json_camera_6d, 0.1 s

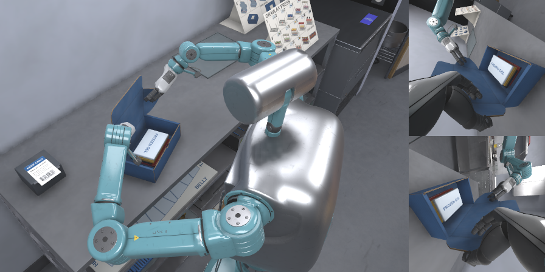R -200 -158 1312, -61 37 70, -36 66 -66, 44, tips 14 11 124, 21 65 125, 4 76 125. L -290 28 1136, -50 46 74, -30 71 -64, 46, tips 14 -8 124, 21 -64 126, 4 -75 125. Base. Camera 1040, 2 -68 -73
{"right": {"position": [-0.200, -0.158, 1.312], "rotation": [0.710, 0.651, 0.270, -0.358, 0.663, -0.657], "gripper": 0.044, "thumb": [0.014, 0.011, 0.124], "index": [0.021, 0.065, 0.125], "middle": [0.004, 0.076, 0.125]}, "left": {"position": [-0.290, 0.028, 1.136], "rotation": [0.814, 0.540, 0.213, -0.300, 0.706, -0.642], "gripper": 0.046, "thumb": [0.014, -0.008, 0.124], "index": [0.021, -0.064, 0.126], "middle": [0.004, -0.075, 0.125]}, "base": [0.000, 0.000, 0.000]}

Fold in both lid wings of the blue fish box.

{"right": {"position": [-0.194, -0.143, 1.306], "rotation": [0.614, 0.698, 0.368, -0.355, 0.661, -0.661], "gripper": 0.041, "thumb": [0.015, 0.014, 0.124], "index": [0.021, 0.061, 0.125], "middle": [0.004, 0.076, 0.125]}, "left": {"position": [-0.276, 0.025, 1.145], "rotation": [0.798, 0.555, 0.236, -0.301, 0.706, -0.641], "gripper": 0.030, "thumb": [0.015, -0.011, 0.125], "index": [0.021, -0.058, 0.126], "middle": [0.005, -0.074, 0.125]}, "base": [0.000, 0.000, 0.000]}
